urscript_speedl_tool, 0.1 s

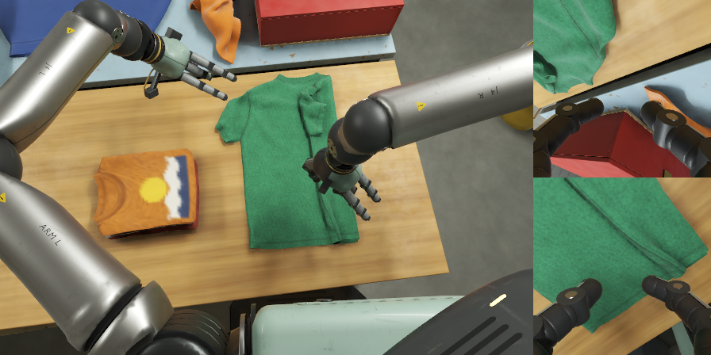R 141 760 222, 0 100 -1, 84 0 -54, 31, tips 0 -25 145, 23 103 129, 0 23 147, -23 102 129. L -148 760 499, 46 85 24, -76 24 61, 29, tips 0 24 145, 23 -103 129, 0 -22 146, -23 -103 129. Base. Camera 913, 1 95 30, 100 -1 0

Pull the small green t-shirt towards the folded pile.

speedl(in_tool([-0.025, -0.013, 0.004, 0.01, 0.00, 0.35]), a=5) # right
rq_move(187) # right
set_thumb([0.000, -0.020, 0.000]) # right
set_index([0.000, 0.000, 0.000]) # right
set_middle([0.000, 0.018, 0.000]) # right
set_ring([0.000, 0.000, 0.000]) # right
speedl(in_tool([0.003, -0.004, 0.006, -0.02, 0.12, 0.39]), a=5) # left
rq_move(188) # left
set_thumb([0.000, 0.026, 0.000]) # left
set_index([0.000, 0.000, 0.000]) # left
set_middle([0.000, -0.043, 0.001]) # left
set_ring([0.000, 0.000, 0.000]) # left
set_base([0.000, 0.000, 0.00])
